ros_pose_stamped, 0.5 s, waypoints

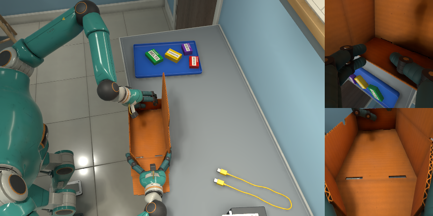R 530 -129 27, 11 96 -25, 99 -11 1, 126, tips 0 -84 140, 12 71 147, -12 70 148. L 559 70 65, 59 20 -78, -81 13 -58, 36, tips 0 26 145, 12 -27 146, -12 -28 146. Base. Camera 467 -567 991, 13 54 -83, 98 -21 1
right_pose: {position: {x: 0.5304, y: -0.1287, z: 0.0272}, orientation: {x: -0.587, y: -0.528, z: -0.461, w: 0.404}}
right_gripper: {position: 0.1261}
right_thumb: {thumb_x: 0.0000, thumb_y: -0.0840, thumb_z: 0.1401}
right_index: {index_x: 0.0115, index_y: 0.0710, index_z: 0.1471}
right_middle: {middle_x: -0.0115, middle_y: 0.0700, middle_z: 0.1476}
left_pose: {position: {x: 0.5591, y: 0.0704, z: 0.0652}, orientation: {x: -0.646, y: 0.688, z: -0.139, w: 0.300}}
left_gripper: {position: 0.0360}
left_thumb: {thumb_x: 0.0000, thumb_y: 0.0258, thumb_z: 0.1445}
left_index: {index_x: 0.0115, index_y: -0.0268, index_z: 0.1464}
left_middle: {middle_x: -0.0115, middle_y: -0.0278, middle_z: 0.1463}
base: {forward: 0.0000, left: 0.0000, turn_left: 0.000}

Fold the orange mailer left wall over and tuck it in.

right_pose: {position: {x: 0.5314, y: -0.1301, z: 0.0267}, orientation: {x: -0.589, y: -0.527, z: -0.460, w: 0.404}}
right_gripper: {position: 0.1225}
right_thumb: {thumb_x: 0.0000, thumb_y: -0.0739, thumb_z: 0.1444}
right_index: {index_x: 0.0115, index_y: 0.0650, index_z: 0.1491}
right_middle: {middle_x: -0.0115, middle_y: 0.0592, middle_z: 0.1506}
left_pose: {position: {x: 0.5590, y: 0.0766, z: 0.0507}, orientation: {x: -0.646, y: 0.699, z: -0.118, w: 0.284}}
left_gripper: {position: 0.0405}
left_thumb: {thumb_x: 0.0000, thumb_y: 0.0316, thumb_z: 0.1455}
left_index: {index_x: 0.0115, index_y: -0.0264, index_z: 0.1467}
left_middle: {middle_x: -0.0115, middle_y: -0.0263, middle_z: 0.1465}
base: {forward: 0.0000, left: 0.0001, turn_left: 0.001}
